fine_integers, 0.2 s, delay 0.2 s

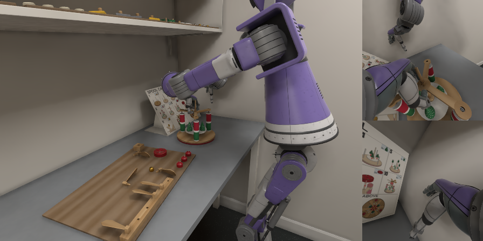R 490 -400 172, 27 -32 -91, 59 -69 42, 96, tips 15 -12 123, 21 106 124, 4 106 125, -13 107 122. L 432 -88 144, -29 2 -96, 5 100 1, 18, tips 18 -24 107, 17 -68 108, 6 -44 65, -11 -42 57. Base. Camera -135 899 501, 53 -78 -33, -84 -54 -4
48998,-39974,17192,25597,9389,2014,9600,1494,-1209,12305,2110,10568,12423,397,10635,12531,-1253,10671,12162,43227,-8822,14393,-674,-28471,-254,1780,1765,-2352,10697,1700,-6850,10796,613,-4414,6466,-1054,-4245,5704,0,0,0

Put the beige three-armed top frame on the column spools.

48993,-39976,17189,25594,9389,2008,9600,1492,-1200,12307,2113,10562,12425,393,10631,12533,-1256,10666,12164,43220,-8831,13396,-674,-28470,-254,296,1741,-2559,10586,1756,-6439,10675,613,-4411,6473,-1052,-4319,5674,-9,15,0
